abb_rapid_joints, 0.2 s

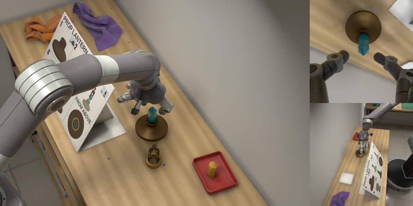R joints 29 33 33 99 -29 44 -111, 690 -9 149, 27 10 -96, -33 94 0, 49, tips 0 -37 176, 30 111 168, 0 36 178, -30 111 168. Torso joints 766. Camera -29 -766 1414, 44 46 -77, 75 -66 4
MoveAbsJ [28.9,32.5,33.1,98.9,-29.3,44.5,-111.1], vmax, fine, tool0;
g_MoveTo 48.9;
Set_thumb [0.0,-36.7,175.9];
Set_index [30.3,110.6,168.0];
Set_middle [0.0,35.5,178.0];
Set_ring [-30.3,110.6,167.8];
Set_torso [765.9];

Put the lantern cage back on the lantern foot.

MoveAbsJ [30.9,31.4,32.5,97.8,-30.7,53.4,-116.3], vmax, fine, tool0;
g_MoveTo 52.6;
Set_thumb [0.0,-39.0,175.7];
Set_index [30.3,123.6,158.0];
Set_middle [0.0,37.0,177.9];
Set_ring [-30.3,123.6,157.8];
